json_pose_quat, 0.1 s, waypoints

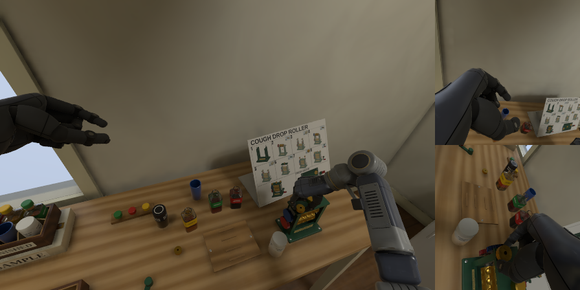R 514 -259 178, 0 0 -100, 22 98 0, 11, tips 15 28 124, 15 64 125, 7 45 62, -10 43 56, -22 41 51. L 378 203 572, 41 -71 -57, -87 -50 0, 19, tips 15 -23 124, 15 -70 126, 6 -44 74, -10 -40 66, -21 -39 59. Base. Camera 120 3 753, 78 3 -63, 4 -100 0
{"right": {"position": [0.514, -0.259, 0.178], "rotation": [0.000, -0.109, -0.994, 0.000], "gripper": 0.011, "thumb": [0.015, 0.028, 0.124], "index": [0.015, 0.064, 0.125], "middle": [0.007, 0.045, 0.062], "ring": [-0.010, 0.043, 0.056], "little": [-0.022, 0.041, 0.051]}, "left": {"position": [0.378, 0.203, 0.572], "rotation": [0.231, 0.769, -0.443, 0.399], "gripper": 0.019, "thumb": [0.015, -0.023, 0.124], "index": [0.015, -0.070, 0.126], "middle": [0.006, -0.044, 0.074], "ring": [-0.010, -0.040, 0.066], "little": [-0.021, -0.039, 0.059]}, "base": [0.000, 0.000, 0.000]}

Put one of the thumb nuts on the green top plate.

{"right": {"position": [0.513, -0.258, 0.177], "rotation": [0.002, -0.331, -0.944, 0.000], "gripper": 0.000, "thumb": [0.017, 0.047, 0.119], "index": [0.018, 0.046, 0.119], "middle": [0.007, 0.044, 0.063], "ring": [-0.010, 0.042, 0.056], "little": [-0.021, 0.040, 0.053]}, "left": {"position": [0.378, 0.204, 0.572], "rotation": [0.235, 0.766, -0.445, 0.400], "thumb": [0.015, -0.023, 0.125], "middle": [0.006, -0.043, 0.074], "ring": [-0.010, -0.040, 0.065], "little": [-0.021, -0.040, 0.059]}, "base": [0.000, 0.000, -0.001]}
